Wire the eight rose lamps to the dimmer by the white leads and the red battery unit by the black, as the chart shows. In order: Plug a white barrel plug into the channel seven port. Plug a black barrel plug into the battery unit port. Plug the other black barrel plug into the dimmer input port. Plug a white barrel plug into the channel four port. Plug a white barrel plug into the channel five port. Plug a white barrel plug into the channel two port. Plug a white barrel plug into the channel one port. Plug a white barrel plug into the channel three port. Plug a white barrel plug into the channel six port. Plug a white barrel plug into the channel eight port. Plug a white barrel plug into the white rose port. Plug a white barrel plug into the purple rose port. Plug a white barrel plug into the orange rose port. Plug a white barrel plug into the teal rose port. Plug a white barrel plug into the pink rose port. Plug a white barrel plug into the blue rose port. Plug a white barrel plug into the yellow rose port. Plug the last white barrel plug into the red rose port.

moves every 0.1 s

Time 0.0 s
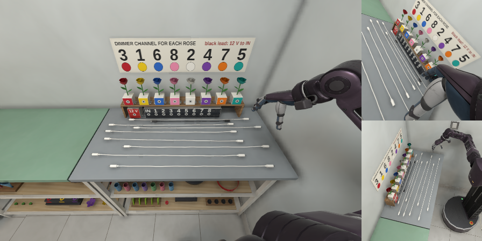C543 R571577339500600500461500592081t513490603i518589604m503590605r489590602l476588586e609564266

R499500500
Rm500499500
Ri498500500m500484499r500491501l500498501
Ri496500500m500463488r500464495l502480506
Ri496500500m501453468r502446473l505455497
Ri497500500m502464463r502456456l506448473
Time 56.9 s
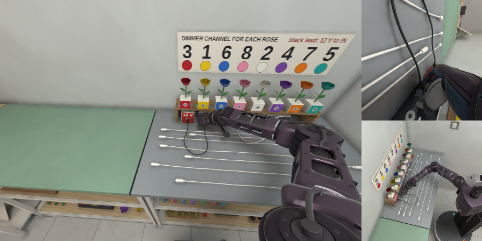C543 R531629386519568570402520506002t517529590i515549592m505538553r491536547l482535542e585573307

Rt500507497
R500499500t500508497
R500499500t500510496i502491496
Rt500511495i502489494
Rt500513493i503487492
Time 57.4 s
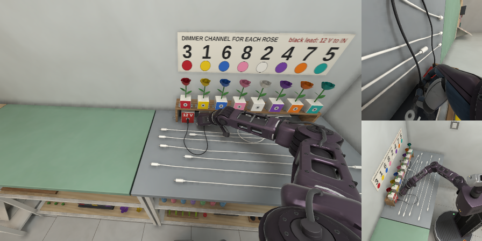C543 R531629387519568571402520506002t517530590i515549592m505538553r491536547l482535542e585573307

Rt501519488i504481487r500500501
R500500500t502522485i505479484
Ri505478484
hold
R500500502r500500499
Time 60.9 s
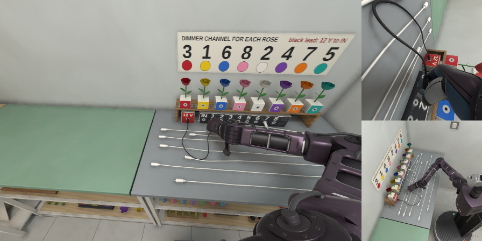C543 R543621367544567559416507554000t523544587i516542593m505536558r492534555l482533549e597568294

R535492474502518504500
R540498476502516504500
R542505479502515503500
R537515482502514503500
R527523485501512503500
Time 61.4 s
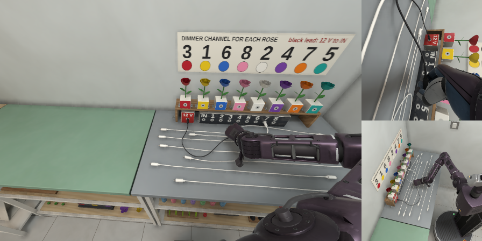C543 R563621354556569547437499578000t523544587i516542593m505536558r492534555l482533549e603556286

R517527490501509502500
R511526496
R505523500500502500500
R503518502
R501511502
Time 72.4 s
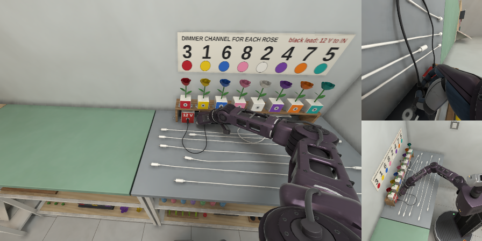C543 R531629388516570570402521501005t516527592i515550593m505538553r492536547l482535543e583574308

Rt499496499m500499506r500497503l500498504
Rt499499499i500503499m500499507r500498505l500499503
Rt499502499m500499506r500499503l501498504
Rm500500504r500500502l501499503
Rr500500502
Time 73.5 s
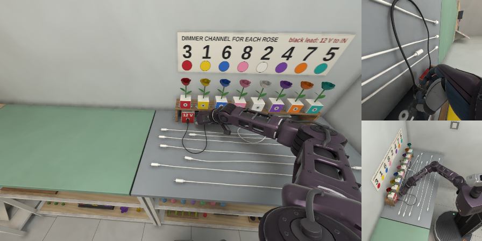C543 R530625384516570569402519503009t515524590i515555592m505536562r492534555l482533550e586572306

R494490485492512510500
R495491486491514512500
R495493486491514512500
R495492486492514512500
R494493486492514512500
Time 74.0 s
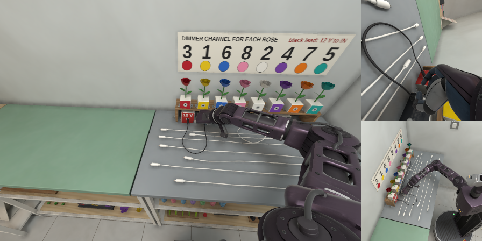C543 R527621377515582555403502524009t515524590i515555592m505536562r492534555l482533550e589570303

R493493487491514512500
R492494487491514512500
R491494488492514511500
R490495489492514512500
R489495490491513512500
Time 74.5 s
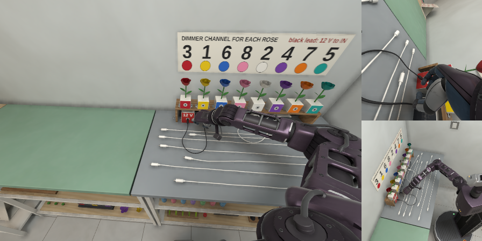C543 R523619371509592539413488548009t515524590i515555592m505536562r492534555l482533550e591571301

R487496491491513512500
R486497492492514511500
R485498493492514512500
R485499494491514512500
R485499495491514512500
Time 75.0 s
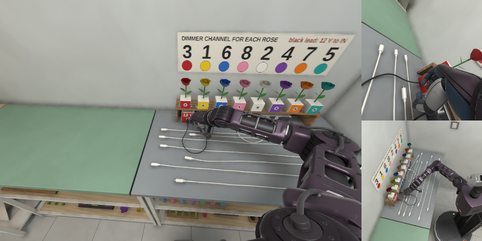C543 R517618367498597526429480567009t515524590i515555592m505536562r492534555l482533550e589573302

R485499496491514511500
R485500497492514511500e494506504
R485500498492514512500
R483501499492514512500
R480502501492513512500
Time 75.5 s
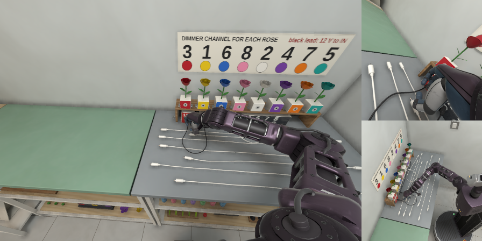C543 R508618365481597512455480587009t515524590i515555592m505536562r492534555l482533550e585578304

R476503504492513511500
R473504508492514511500
R472506510491514512500
R474508513492514512500
R476511514492514512500
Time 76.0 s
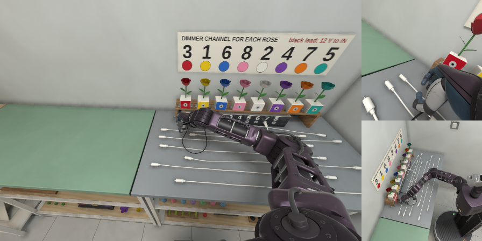C543 R495620369463593505480487597009t515524590i515555592m505536562r492534555l482533550e574587309

R478515513492514511500
R480518513492514511500
R483521513492514511500
R488518509494511509500
R495510504497506505500
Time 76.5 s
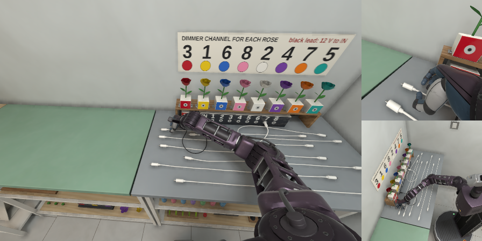C543 R486629376447585502504500600009t515524590i515555592m505536562r492534555l482533550e563596310

R499502500
hold
hold
hold
hold
R490503502
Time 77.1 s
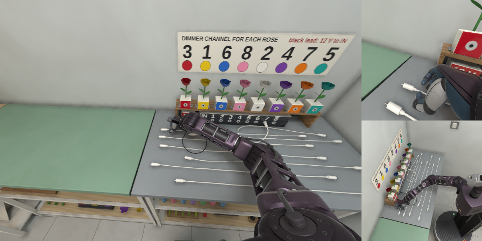C543 R486630376446584503506500600009t515524590i515555592m505536562r492534555l482533550e562596310

R482507505500499500500
R481510506
R485511505
R491510502501500500500
R496509500
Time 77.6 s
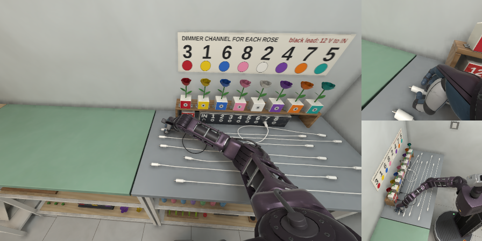C543 R479635379446584502504500600009t515524590i515555592m505536562r492534555l482533550e554599311

R499506499
hold
Ri499500500
hold
Ri499499500
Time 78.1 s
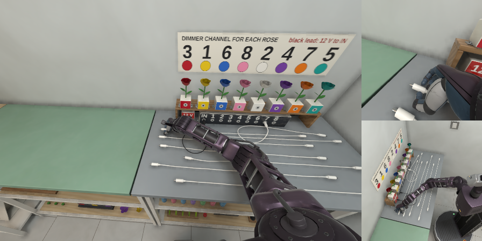C543 R478636379446584503504500600009t515524590i514555591m505536562r492534555l482533550e554600311

Rt500504500i501495500
hold
Ri501495500
Ri500496500
Rt499498500i499500500
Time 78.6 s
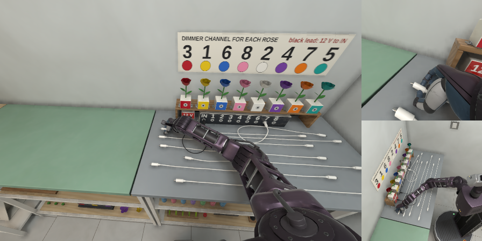C543 R478636379446584503504500600004t515527590i515550592m505536562r492534555l482533550e554600311

Rt500507496i501491495m500500499r500500499l500500499
Rt502517491i504484490m500500497r500500497l500500498
R499500499t503522486i505479485l501500498
Rt502517491i504484490m500500497l501501498
Rt501513494i502488493m500500497r500500498l501501498
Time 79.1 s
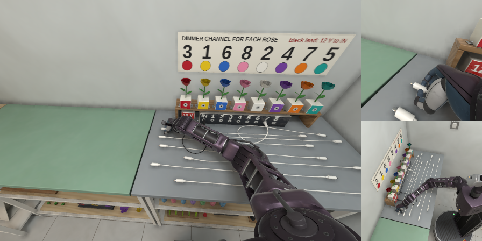C543 R478636379446584503505500600000t515529589i516547590m505536559r492534553l482533548e554600311

Rt501509496i502491495r500500498
Rt501507497i502492496m500500497r500500498l500500498
Ri500492496r500500498l500500498
Rt501506497i499493496m500500497r500500498
R500495497499500500500i499493496r500500498l500500498e505495502
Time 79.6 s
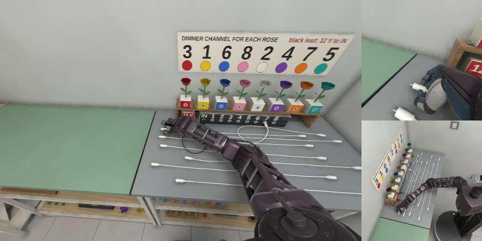C543 R478636379446584502504500600001t515528589i517548591m505536554r492533549l482534545e554600311

R501486492498499500500t501506498m500501498r500501498
R504479482495498501500t501506498i500494497l500501499
R507479467490497502500m500501499l500501499
R510481455485496502500i501493496r499501499
R511481449483495502500t502508496i502492495l500501499
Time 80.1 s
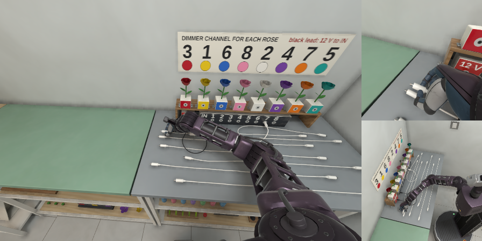C543 R481627365444582487500515599002t515528590i515548592m505537553r492535547l482535543e562595311

R511481447482494503500t502509496i502491495
R511482446482494503500t502510495i502490494r500501499
R515482446481494503500t501512495i501488493e529483492
R520483448481494502500t502513494i502487492r500501500
R530486455484497501500i501487491
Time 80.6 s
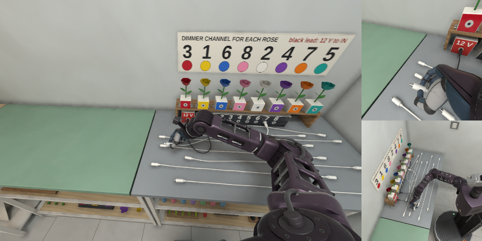C543 R488619340442572462491541591001t515529589i517547591m505537553r491536547l482535542e576589306

R541489464490502498500t502514493
R551494474495506496500t502513494i503487492
R556498485498509495500
R557500492499510494500
R559501495499510493500t502511496i502489494
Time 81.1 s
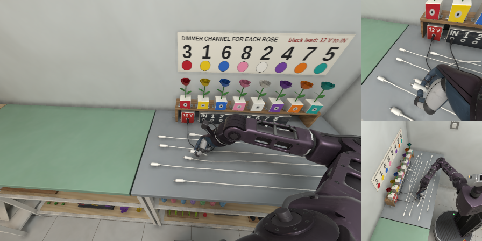C543 R513616329442572462504549587001t515529589i515547591m505537553r491536547l482535542e597569293

R558502497499510493500t501506498i501493496
R558502499499511494500t501505499i501494497
R556502503499511494500
R551503509499512495500t501507497i501493496
R542503515498515497500t501508496i501492495
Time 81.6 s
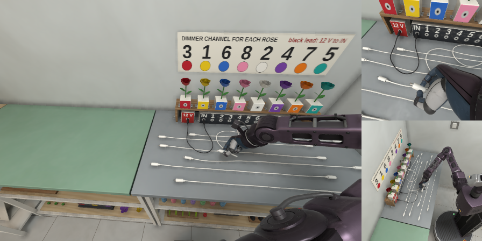C543 R543618331443577473527549583002t515528590i515548592m505537553r491536547l482535542e603540282

R533503517498518499500t501505498i501494497
R525503517498519501500
R520503518498520502500
R518504520497520502500t501506498
R516504522497520502500
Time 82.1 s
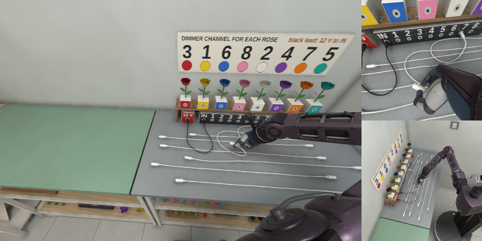C543 R554619340435575488549553569003t515528590i515548592m505537553r491536547l482535542e603538281

R515504523498520502500
R515503523498521501500
R515503523498521501500t501507497i502493496
R515503523498521502500t501508496i502492495
R514503523498520502500t501509496i502491495
